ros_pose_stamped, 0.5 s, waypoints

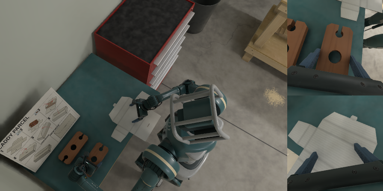R 377 12 37, 37 41 -83, 76 -65 2, 106. L 357 389 52, 9 -56 -82, -99 -15 0, 84. Base. Camera 72 446 1491, 21 -36 -91, -76 -64 8
right_pose: {position: {x: 0.3773, y: 0.0119, z: 0.0373}, orientation: {x: -0.870, y: -0.401, z: -0.265, w: 0.111}}
right_gripper: {position: 0.1060}
left_pose: {position: {x: 0.3570, y: 0.3886, z: 0.0522}, orientation: {x: 0.722, y: -0.624, z: 0.227, w: 0.194}}
left_gripper: {position: 0.0842}
base: {forward: 0.0000, left: 0.0000, turn_left: 0.000}

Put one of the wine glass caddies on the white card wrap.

right_pose: {position: {x: 0.3860, y: -0.0934, z: 0.0849}, orientation: {x: -0.733, y: -0.628, z: -0.261, w: 0.017}}
left_pose: {position: {x: 0.3644, y: 0.2819, z: 0.0602}, orientation: {x: 0.722, y: -0.624, z: 0.227, w: 0.194}}
left_gripper: {position: 0.0700}
base: {forward: -0.0001, left: -0.0003, turn_left: 0.000}
